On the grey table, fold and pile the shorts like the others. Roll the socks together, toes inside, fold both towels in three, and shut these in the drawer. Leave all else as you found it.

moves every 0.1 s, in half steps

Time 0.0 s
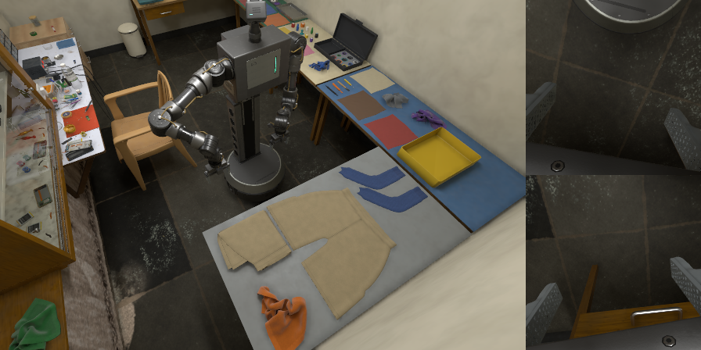C556 R439798444500600500583500556110e385705455 L527819519500600500583500556110e544787591

hold
L501500499
L504498490497500497500
L509494478491500495500
L516488463486502492500
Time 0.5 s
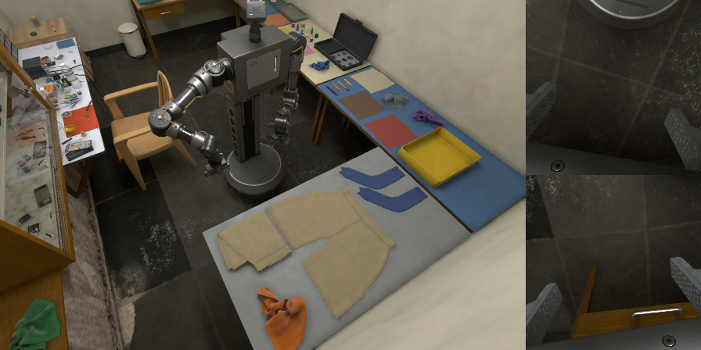C556 R439798444500600500583500556110e385705455 L527818517502600498583500556110e546787589

L521482446480502489500
L526476428473504488500e537490466
L529468417467504485500e544488459
L528460406463506484500e554482452
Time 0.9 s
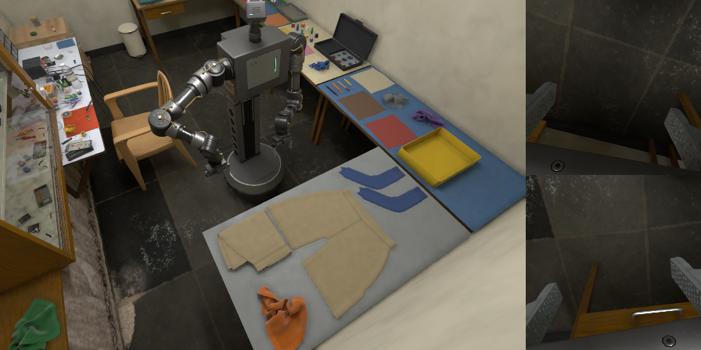C556 R439798444500600500583500556110e385705455 L532814503510597480584502554110e553785583

L528450397460508484500e565476443
L525442392456510486500e570468440
L523434390454514487500
L519428392454518490500
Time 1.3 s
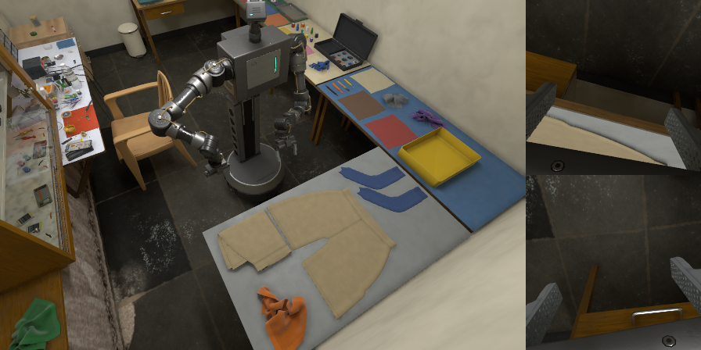C556 R439798444500600500583500556110e385705455 L538803482518586452588507547110e567779571

L515424396456522491500
L510426405460524493500e588428432
L510430416466526495500e590414431
L513436427473528497500e587406436
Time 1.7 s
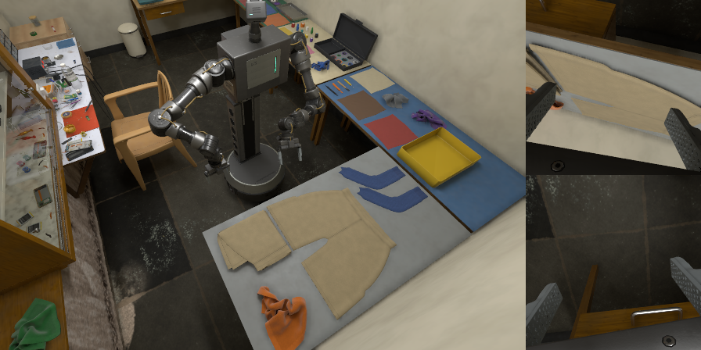C556 R439798444500600500583500556110e385705455 L540788462513568428595513530110e585765557

L521444443482530499500e583400446
L530450457490528499500e581392452
L543460469499524499500e577382459
L559466481507518498500e570376467
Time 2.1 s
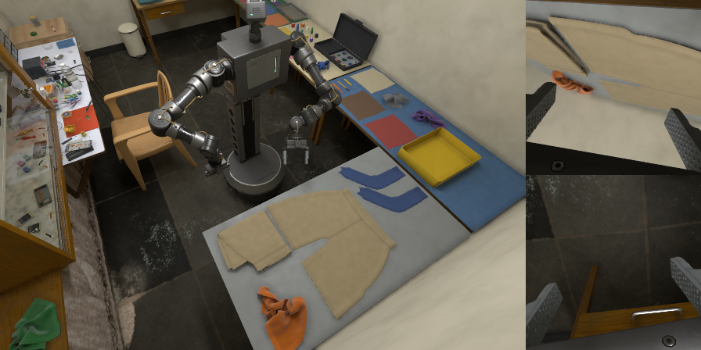C556 R439799444500600500583500556110e385705455 L545779453502561421598513512110e601743547

L576468492514512497500e564370475
L591468503520506497500e556370484
L604466512525498496500e551372493
L614462522528490496500e542372499
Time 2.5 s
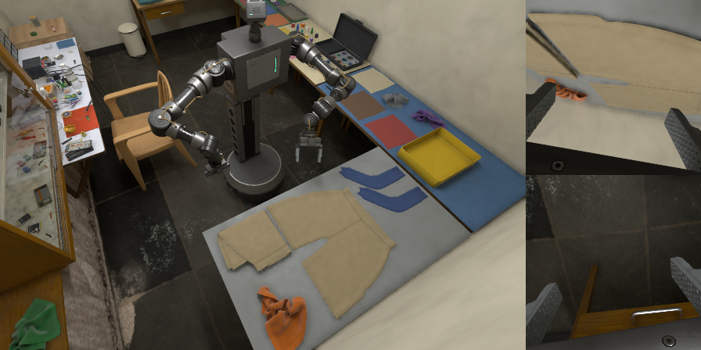C556 R439799444500600500583500556110e385705455 L564771453498570429599510507110e613718544

L620456530528484496500e537376507
L621450537527478498500e530384515
L620444544525472499500e525392520
L612442547524468498500e515398519
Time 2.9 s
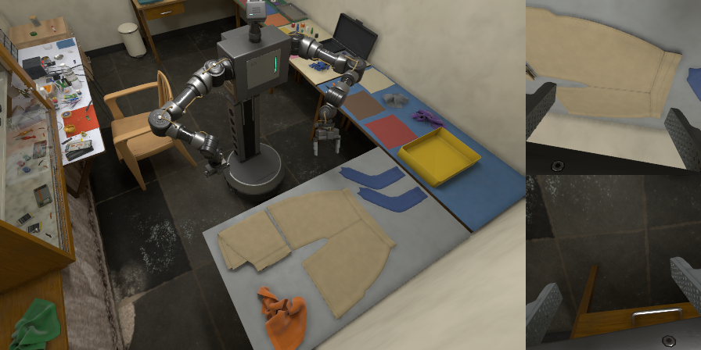C556 R439799444500600500583500556110e385705455 L588762460508582443597507523110e620694547

L602442549521468498500e509406520
L591444550517470499500e509420525
L578446549516470501500e506430525
L564452543513472501500e502446518
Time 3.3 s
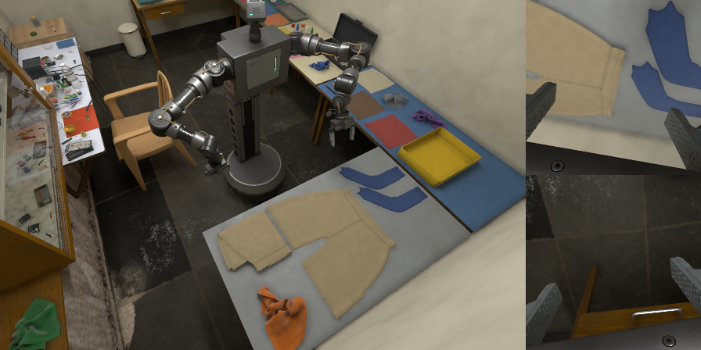C556 R439799444500600500583500556110e385705455 L606750471518588457590502543110e622678553

L552458535510476501500e501454517
L539468529507482501500e500466514
L525478520506488500500e500476511
L513490512e500488506
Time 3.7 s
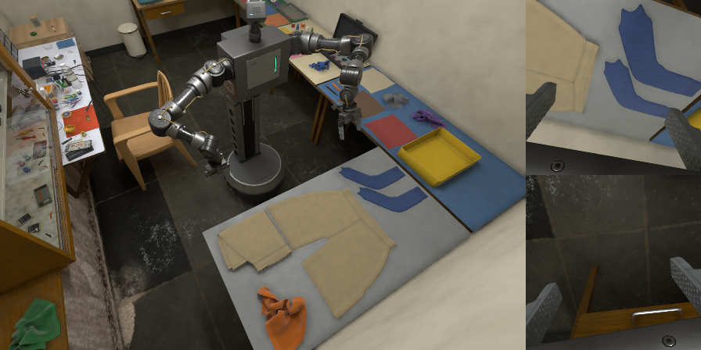C556 R439799444500600500583500556110e385705455 L615743477523591464583501555110e623670556

L506496505
hold
hold
R511490494497500497500
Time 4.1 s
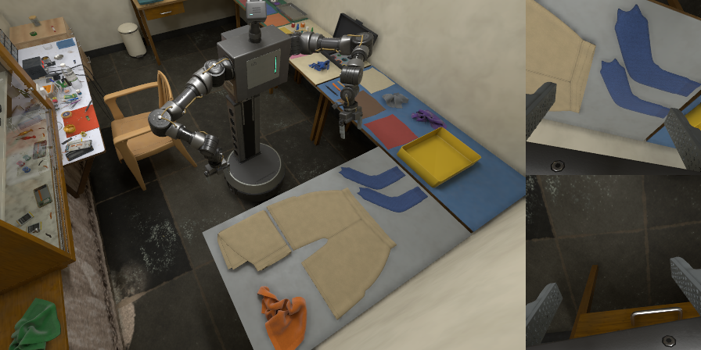C556 R439798444500600500583500556110e385705455 L615743477523591465583500556110e623670556

R526480486494500497500
R543466477491500495500
R554458471488500492500 L500500500500498500500
R561452467487500490500
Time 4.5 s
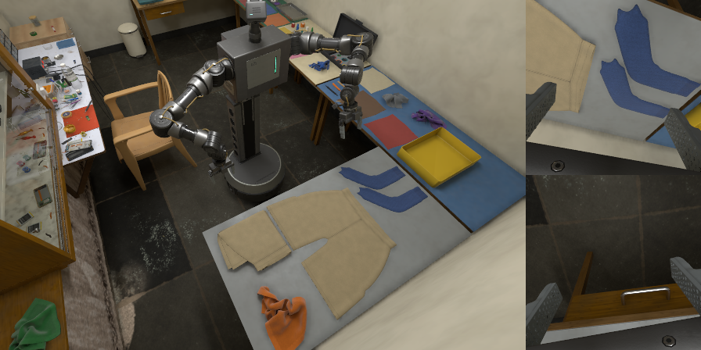C556 R447791440505600493583500556110e387703453 L615743477524591465583500556110e622670556

R561452467486500492500 L500500500
R563452466486500492500
R561454467487500490500e532480481
R563454468488500492500e538470478
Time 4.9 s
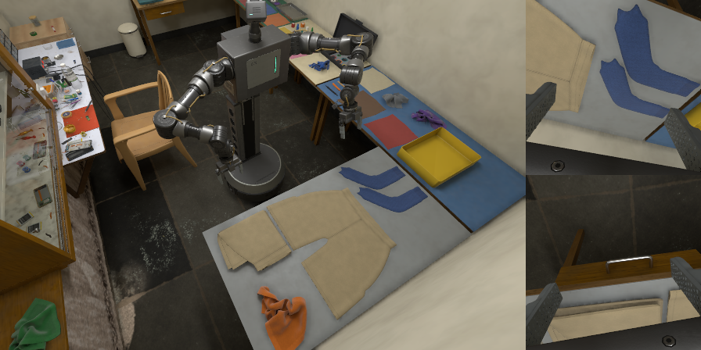C556 R460782433511598484583500556110e394701449 L615743477524591465582500557110e622670556

R561452470490500493500e545462476
R561454470493500496500e547460476 Le499502499
R561454470494500495500e550456479
R561454470493500496500e552456480
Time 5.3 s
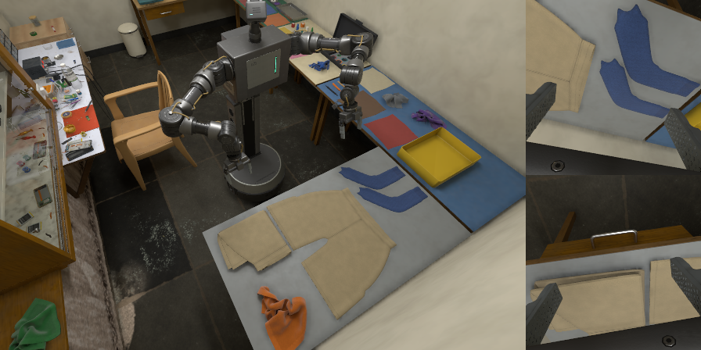C556 R473773427514597479583500556110e403693445 L615743477524591465582500557110e622670556

R561454473493500496500e546464483
R563454471493500496500e550470484
R563454471494500495500e553460487
R561454470494500495500e551462490
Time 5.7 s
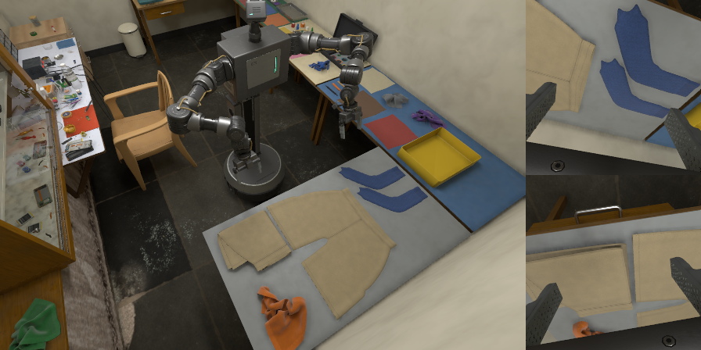C556 R485763421517595475583500556110e414685442 L615743477524591465582500557110e622670556

R561452470493500496500e549468491
R561454473493500496500e551474493
R561454473493500496500e549474494
R561456473493500496500e551476496
